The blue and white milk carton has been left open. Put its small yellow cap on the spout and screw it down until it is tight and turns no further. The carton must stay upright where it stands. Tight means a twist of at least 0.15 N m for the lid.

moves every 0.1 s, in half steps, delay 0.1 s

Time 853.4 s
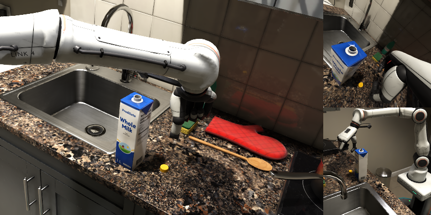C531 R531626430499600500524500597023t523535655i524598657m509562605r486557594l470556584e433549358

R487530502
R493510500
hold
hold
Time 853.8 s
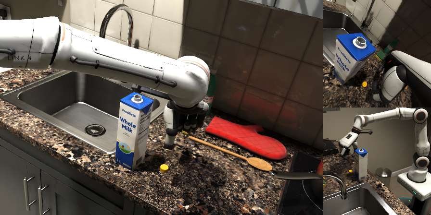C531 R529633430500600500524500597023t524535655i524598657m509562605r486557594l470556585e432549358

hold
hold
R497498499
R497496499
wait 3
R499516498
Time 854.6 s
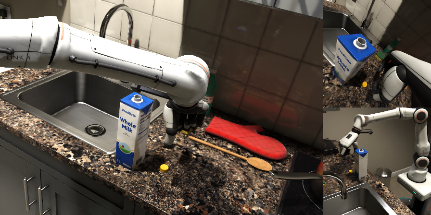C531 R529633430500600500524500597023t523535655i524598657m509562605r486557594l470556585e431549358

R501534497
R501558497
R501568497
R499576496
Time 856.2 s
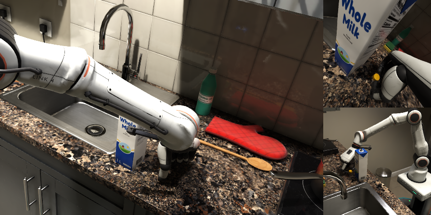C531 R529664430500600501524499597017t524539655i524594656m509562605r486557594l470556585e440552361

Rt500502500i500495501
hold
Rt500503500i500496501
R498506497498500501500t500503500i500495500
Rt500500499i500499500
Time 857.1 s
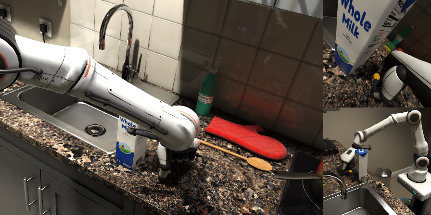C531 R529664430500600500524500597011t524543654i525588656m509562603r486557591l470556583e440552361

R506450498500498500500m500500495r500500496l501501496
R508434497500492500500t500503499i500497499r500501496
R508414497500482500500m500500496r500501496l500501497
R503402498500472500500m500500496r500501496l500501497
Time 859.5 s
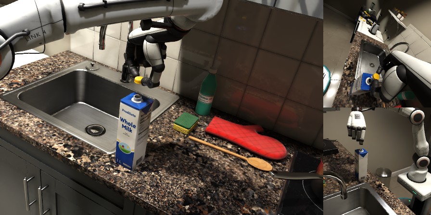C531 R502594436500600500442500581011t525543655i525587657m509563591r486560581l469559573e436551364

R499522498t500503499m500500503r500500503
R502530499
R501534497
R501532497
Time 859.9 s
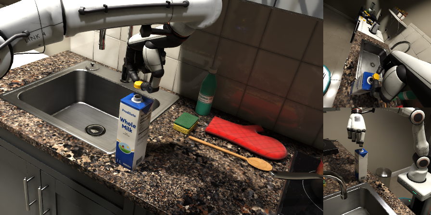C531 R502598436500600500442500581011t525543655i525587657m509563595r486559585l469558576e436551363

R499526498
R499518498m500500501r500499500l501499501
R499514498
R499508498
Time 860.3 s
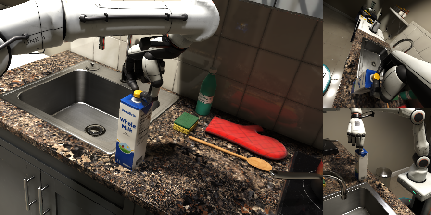C531 R502605436500600500442500581011t524543655i525587657m509563595r486559585l469558577e435551363

R499506498
R499504498
hold
hold
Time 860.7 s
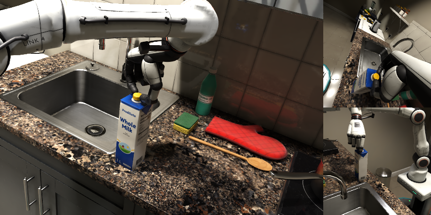C531 R502606436500600500442500581011t525543655i525587657m509563596r486559585l470557577e435551363

hold
hold
hold
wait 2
R501500497500520500500t500505499i501495498m500500499r500501499l500501499
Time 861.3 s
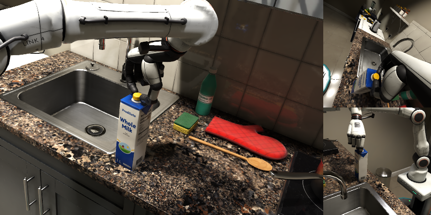C531 R502606436500600500442500581011t525543655i525587657m509563596r486559585l470557577e435551363

R502502496500544500500t500505498m500500497r500501497l500501498
R501502494500566500500t500505498i501495497m500500496r500501496l500501497
R501504494500580500500t501507498i501493497m500501496l500501497
R498504494501582497500t501508498m500501497r499501497
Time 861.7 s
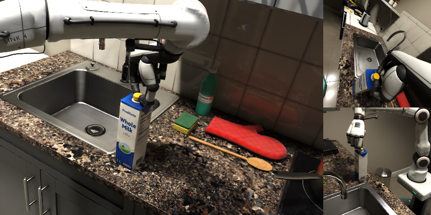C531 R503607436499600499467500594010t524543655i525586656m509563593r486560583l469558575e428548358

R498504494502578496500t501509497i501492497m500501498
R499506496502572496500t502510497i502491497r500501498l501501499
R499506496501568497500i502490496m500500499r500501499
R499504496501564497500t502510497
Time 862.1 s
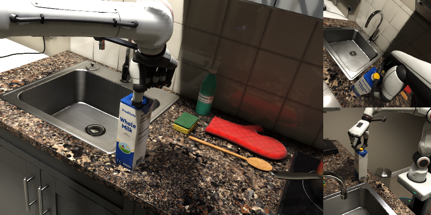C531 R503607435499600500530501595009t524544654i526586655m509564590r486561580l469559573e408546348

R498506497501558497500
R497506495499558498500
R497506495499558498500
R498506497499556498500
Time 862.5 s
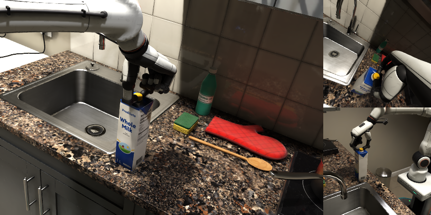C531 R503607434499600500564500577009t524544654i526586655m509564589r486561580l469560572e403547343

R498506497499556498500
R498506497497558499500
R496506498497562499500
R498506497497568499500
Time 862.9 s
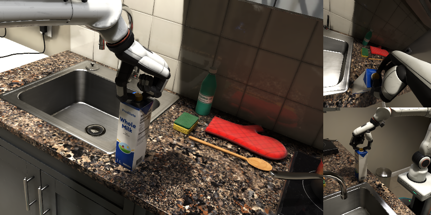C531 R502607434500600501590500543009t524544654i526586655m509564589r486561580l469560572e402547340

R498506497498580501500
R496508498498590501500
R496506501496594501500
R496506501494594502500
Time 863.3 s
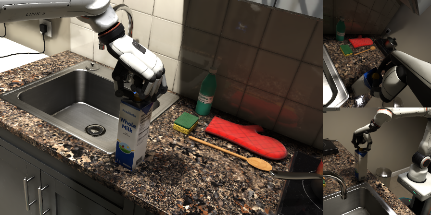C531 R501607433500600502599500487009t524544654i526585655m509564589r486561580l469560572e408546346

R497506502497578502500
R498506501497560502500
R498506501497536502500
hold
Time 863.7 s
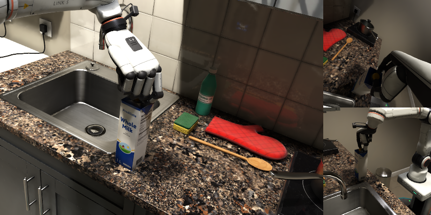C531 R501607434501600501573500432009t524544654i526586655m509564589r486561580l469560572e419548363

hold
hold
R501502497t502508497i501493497
R501498497t500503499i500497499
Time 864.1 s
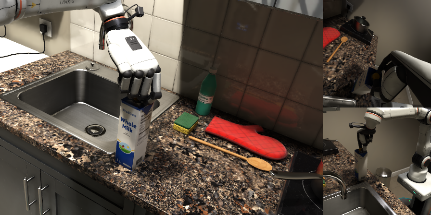C531 R500607434501600501572500430009t524544654i526586655m509564589r486561580l469560572e419548364

R502498499t500499500i500501500
R500498500t500499500
Rt500499500i500502500
R499498498t500498500i500502500
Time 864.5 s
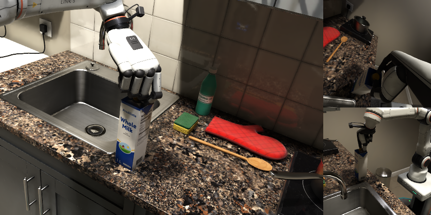C531 R501607434500600500572500430012t524542655i525587656m509564589r486561580l469560572e419548364

Rt500496500i499505500m500500502r500499501l500499501
Ri499505500m500499508r500499502l501497504
Rt501498500m500499508r500497509l501496505
R501498497500496500500t501501500i500502501m500500509r500498506l501498507
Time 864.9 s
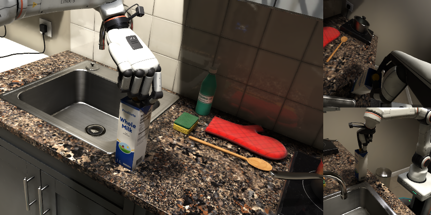C531 R500607434500600500572500430018t523538655i525592656m509563593r486560581l469558574e419548364

R501498497500480500500m500499508
R501496497500460500500m500499506r500500503l501500503
R501494497500434500500m500499504l501500502
R502494499503414501500r500500503l500500503
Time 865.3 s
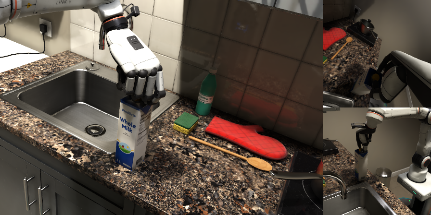C531 R501606434500600499582500442018t524539655i525594657m509562604r486558588l470556581e417547360

R502492499503404501500r500500503
R502490499503408498500r500500503l500500502
R502492499505418497500
R502494499503426498500r500499502l501500501
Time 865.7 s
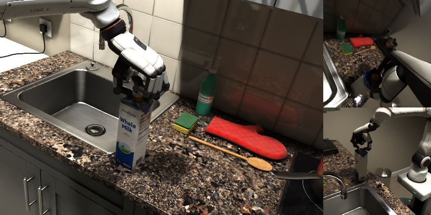C531 R501605434499600498600501505017t524539655i525594657m509561605r486558592l469556584e407546345

R500494500503434498500
R500494500504438499500
R502496499504442499500
R503496501504442499500
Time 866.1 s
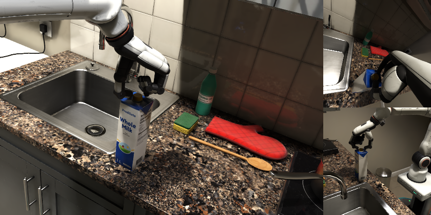C531 R501605434499600498584501554017t524539655i525594657m509561605r486557594l470556585e402547341

R503498501504444499500
R503498501503444501500
R501500502503442501500
R501498502503438501500
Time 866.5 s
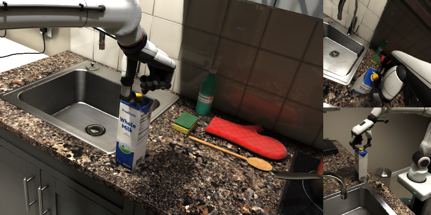C531 R502604434500600499549500587017t524539655i525594657m509561605r486557594l470556585e405546346

R500498500501434502500
R500498500501434502500
R501500502501442502500
R499500503501454502500
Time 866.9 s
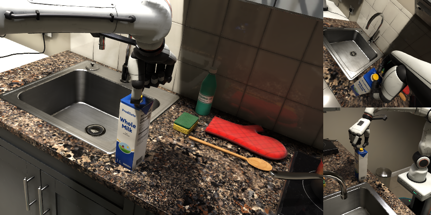C531 R502604435501600500509500600017t524539655i525594657m509561605r486557594l470556585e413546351

R498500501499476503500
hold
hold
Ri500499500
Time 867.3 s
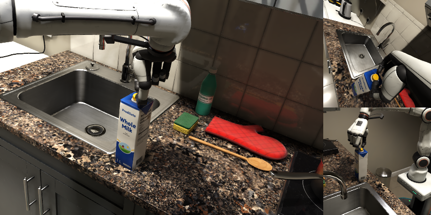C531 R502604435500600500488500599017t524539655i525594657m509561605r486557594l470556585e420547354

R500500500500500500500t500506500i500494500
R499502503t500507500i500493500
Rt500505498i500496498m500501499r500501498l500500499
R498502501t500498500i500498500m500501500r500501500l501500500
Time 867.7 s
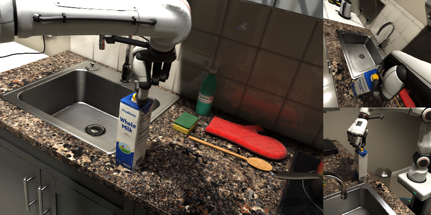C531 R502605435500600500488500599009t524544655i525588657m509561605r486557594l470556585e420547354

R499502498500504500500t500498499i500498499l501500500
R499500498500510500500t501506498i502491497m500500498r500500498l500500498
R499500498500524500500t502516494i503483493m500500495r500500496l500500496
R499502498500540500500t502518493i503483492r500500496
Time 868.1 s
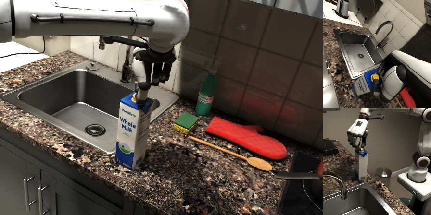C531 R502605436500600500493500600008t524544654i526585655m509562603r486557592l470556583e419547354

R498504497500556500500m500500495r500500496l501501496
R498506494499564498500t503520492i504482491m500500496r500500496l501501496
R498506494499564498500t503519492i503483491m500500496r500500496
R498506497501562497500t503518493i502484492m500500496r499501496l500501497
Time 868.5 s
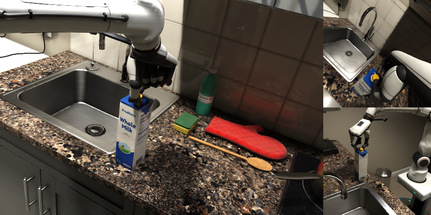C531 R502605435499600500535501594008t523544654i527585656m509562597r486557587l470557578e409546348

R498508497499558498500t504517493m500500496r499501496l500501497
R497516495499556498500t504516493i503485493m500500496r500501496l500501497
R498524497499556498500m500501496r500501497l500501497
R498532497499552498500t503515494r500502498l500501498
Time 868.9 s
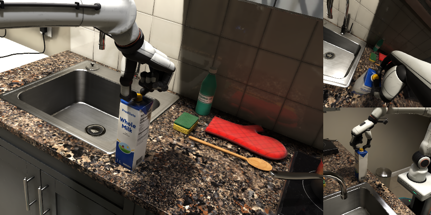C531 R502605435500600501575499566009t524544654i526585656m509562591r486558581l469558574e401547342

R498538497498548501500t502516494m500502498r499502498
R498544497497542502500t503518494i503484493m500501499r499502499l500501499
R496546498495540503500t503520493i503482492
R496546498495544503500i503481492r500501499
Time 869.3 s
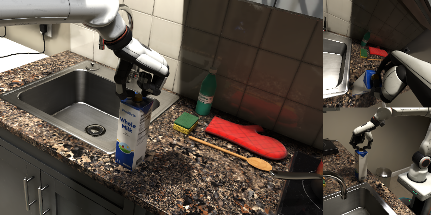C531 R502606434501600502592498539010t523544652i527585654m509564589r485560580l469560572e402547340

R498544497495548503500
R498544497495550503500
R496544498495552503500
R497544499493552504500
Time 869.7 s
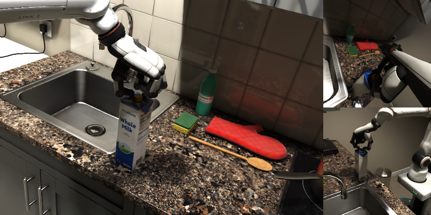C531 R502606434502600503600498504010t523544652i528585654m509564589r486561579l469560572e406547343

R497544499493552504500
R497544499494552506500
R499544498494552506500
R498542497494552506500
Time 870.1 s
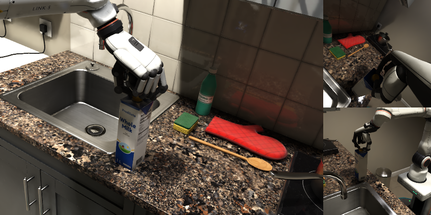C531 R501606434502600503594499466010t520543652i528585653m509564589r486561579l469560572e412546351

R496542498493552504500
R496542498493554504500
R496540498494550506500
R497540499496532505500
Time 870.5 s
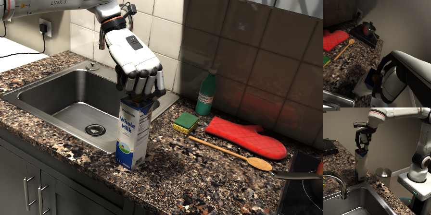C531 R501607434502600502575500434010t519544652i528585654m509564589r486561579l469560572e418547362

R498536501495512503500
hold
hold
R500534500496514505500
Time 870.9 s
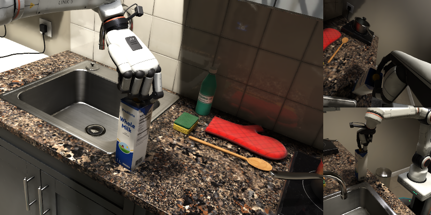C531 R501607434502600502572500431010t519544652i528585654m509564589r486561579l469560572e419548363

R498534501496526505500
R498534501498530504500
R498532501497528502500
R500530500497518502500
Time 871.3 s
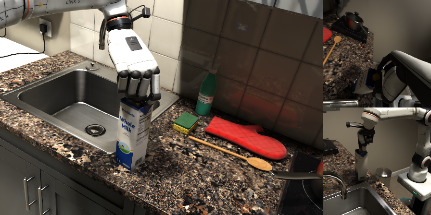C531 R501608434501600502561501420009t518544652i528585654m509564589r486561579l469560572e421549367

hold
hold
R500528500496514505500
R500528500496526505500
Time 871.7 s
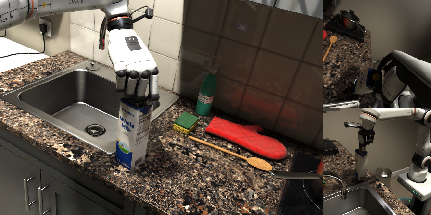C531 R500608434502600501556500417009t518544652i528585654m509564589r486561579l469560572e422549369

R500528500498530504500
R500526500498528504500
R501522502498518504500
R503522501
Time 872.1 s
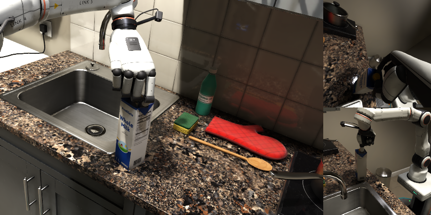C531 R500609434501600501539501408008t518544651i528583653m509564589r486561579l469560572e426551374

hold
hold
R503514498497490502500
R503506498497478502500
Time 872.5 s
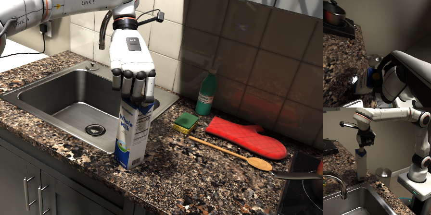C531 R500609434501600501541500409008t520544652i528583654m509564589r486561579l469560572e426551374

R501502497498470501500
R501500497498466501500
R501500497498478501500
R502502499501492502500t504518493i501485493
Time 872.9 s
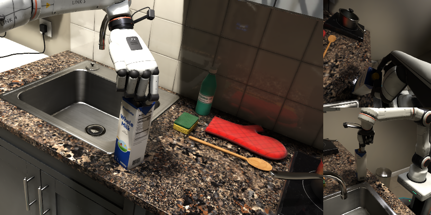C531 R500608434500600500558499419008t522544653i528583655m509564589r486561579l469560572e423550370

Rt503517494
Rt503516494i501486494
Rt502512496i501490496
R499500498t501504499i500496499
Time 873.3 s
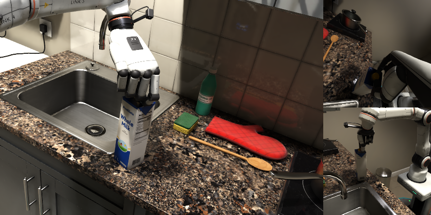C531 R501608434500600500559500419009t522544654i527584655m509564589r486561579l469560572e423549369

R499498498t501500500i501500500
Rt500499499i500501499
R501498497t500499499i500501499
Rt501499499i500502499
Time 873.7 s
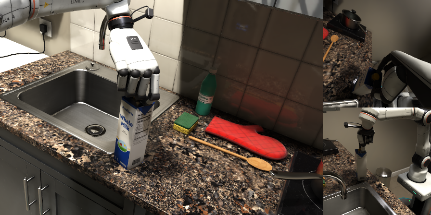C531 R501607434500600500559500419013t522541654i527585655m509564589r486561579l469560572e423549369

Rt501496500i500507500m500499502r500499502l500499502
Rt502496501i499508501m500499508
Rt502497501i498505502m500497511r500497508l501497507
Ri498502501m500498510r500498506l502496506
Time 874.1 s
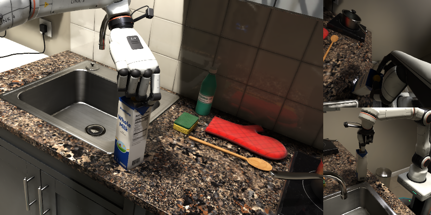C531 R501607434500600500559500419020t523537654i526593656m509563595r486560581l468559574e423549369

Rt501501500m500500507l501498507
R499498498500498500500t500502500m500501505r500500503l501500505
R496494498500486500500t500503500
R494490499500472500500r500500503l501500503
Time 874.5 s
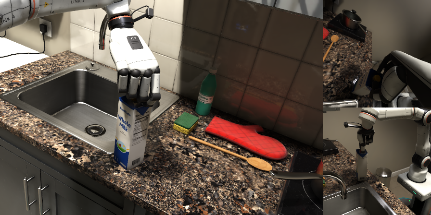C531 R501607434500600500560500420019t524537655i525594656m509562605r486558589l470556582e423549369

R495488496500454500500t500502500r500500503
R496488498502442499500r500500503
R498490497502448499500r500500503
R499494498502462499500
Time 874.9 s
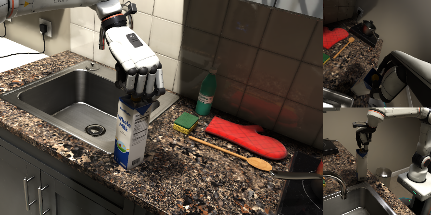C531 R500605434499600500584500446017t524539655i525594656m509562605r486558592l470556585e417547360

R502498499502478499500
R499500498
R499500498
hold
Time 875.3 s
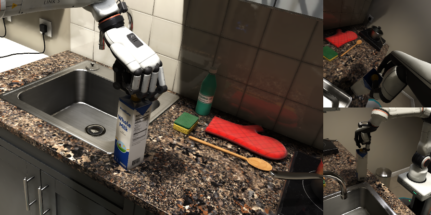C531 R500605434500600500591500458017t524540655i525594656m509562605r486558594l470556585e414546355

Rt500502500i500498500
Rt500508500i500492500
R502500499t500501499i500498499
Rt501507497i501493497m500500497r500500497l500500497
Rt500497500i500496501m499500500r500499500l500499500
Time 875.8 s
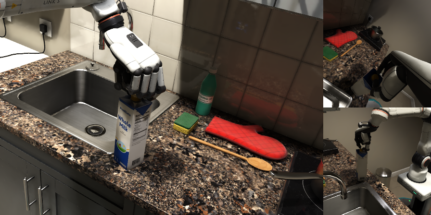C531 R500605434500600500590500457010t524544654i525589655m509562604r486558593l470556584e414546355

R501500497500504500500i500497502l500500501
R501502497500508500500t500501500i500499500r500500501l500500501
R499512498500510500500t501514496i502490495m500500497r500501497l501501497
R499520498500510500500t502521492i503484491m500500495r500500496
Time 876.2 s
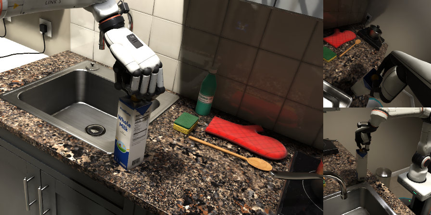C531 R500605434500600500589500454009t524543654i525586656m509561604r486557593l470555584e414546355

R499526498500510500500t502516495i502487494r500500496l501501496
R502532499498510501500t502513496i502490496m500500495r500500496l501501496
R501536497497510502500t503512497m500500496r500500496
R501540497497512502500m500500496r500501496l500501497
